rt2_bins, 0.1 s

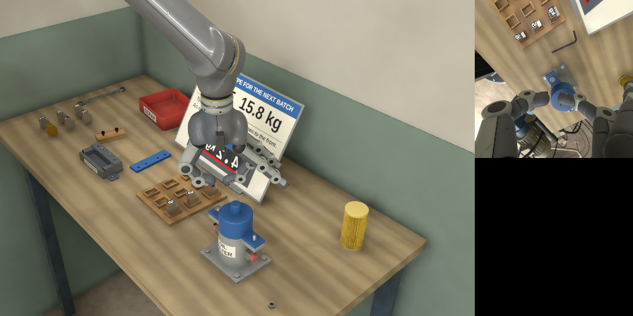R 553 -335 171, 1 0 -100, 81 -59 1, 13, tips 0 -20 158, 30 124 157, 0 17 161, -30 125 157. Base. Camera -11 -1001 818, 56 61 -56, 74 -68 0

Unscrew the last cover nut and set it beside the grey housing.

0 128 129 119 128 128 127 233 128 128 128 128 128 128 128 128 128 128 128 128 128 128 128
